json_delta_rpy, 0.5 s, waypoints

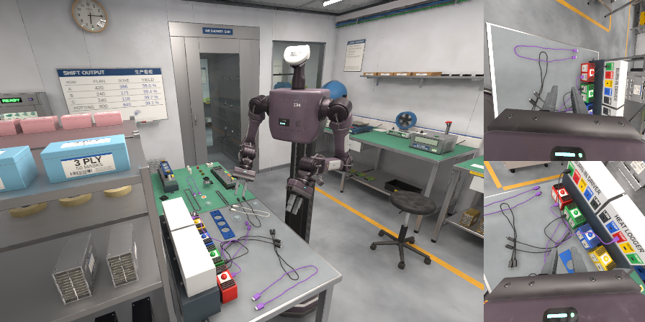R 470 -101 237, 61 14 -78, 52 -81 26, 26. L 471 167 238, 62 -6 -78, 67 -47 57, 26. Base. Camera 1271 470 790, -77 -53 -36, -56 83 -2

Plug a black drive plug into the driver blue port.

{"right": {"position": {"x": 4.5, "y": 3.7, "z": -1.7}, "rotation": {"roll": -0.2, "pitch": 0.3, "yaw": 0.0}}, "left": {"position": {"x": 4.5, "y": 3.9, "z": -2.6}, "rotation": {"roll": 0.4, "pitch": 0.2, "yaw": -0.1}}, "base": {"forward": 1.4, "left": 1.2, "turn_left": 0.0}}
